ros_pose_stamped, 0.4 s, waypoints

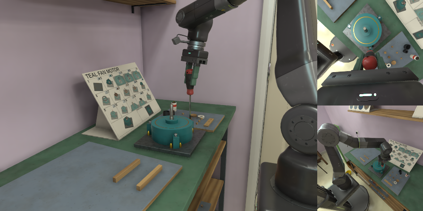R 447 -253 226, 12 13 -98, 77 -64 1, 33. Base. Camera 187 648 403, 39 -88 -28, -92 -40 -3
pose: {position: {x: 0.4469, y: -0.2534, z: 0.2256}, orientation: {x: -0.903, y: -0.421, z: -0.084, w: 0.035}}
gripper: {position: 0.0329}
base: {forward: 0.0000, left: 0.0000, turn_left: 0.000}

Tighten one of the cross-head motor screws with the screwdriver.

pose: {position: {x: 0.4476, y: -0.2532, z: 0.2248}, orientation: {x: -0.746, y: -0.659, z: -0.069, w: 0.056}}
gripper: {position: 0.0230}
base: {forward: -0.0001, left: 0.0000, turn_left: 0.000}
